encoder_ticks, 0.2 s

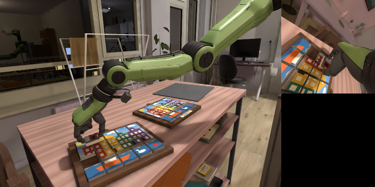R joints 47 17 42 -57 -7, 685 -384 66, -12 -25 -96, 99 -14 -9, 25, tips 15 19 124, 15 74 125, 7 45 63, -10 43 56. Torso joints 811. Base. Camera 794 79 335, -53 -80 -29, -83 56 -5
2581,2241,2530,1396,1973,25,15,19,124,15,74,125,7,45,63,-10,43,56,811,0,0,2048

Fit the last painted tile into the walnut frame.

2579,2242,2535,1393,1974,10,16,31,122,16,62,123,7,45,63,-10,43,56,811,0,0,2084
